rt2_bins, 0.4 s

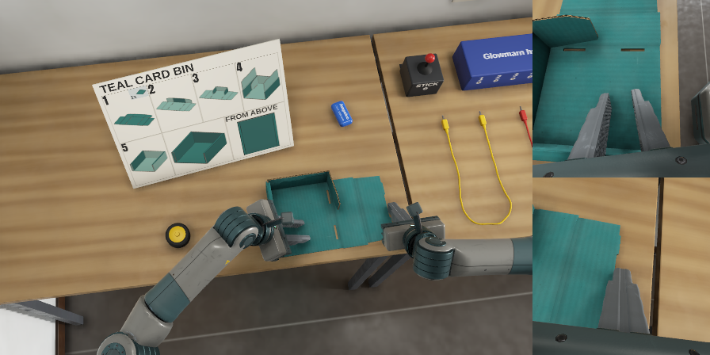R 651 -141 817, 65 -1 -76, -1 -100 1, 0. L 629 93 819, 10 -58 -81, -99 -17 0, 28. Base. Camera 308 229 2096, 35 -6 -94, -16 -99 0

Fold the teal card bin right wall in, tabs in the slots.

0 129 128 139 164 129 128 255 128 128 128 128 128 128 198 128 128 128
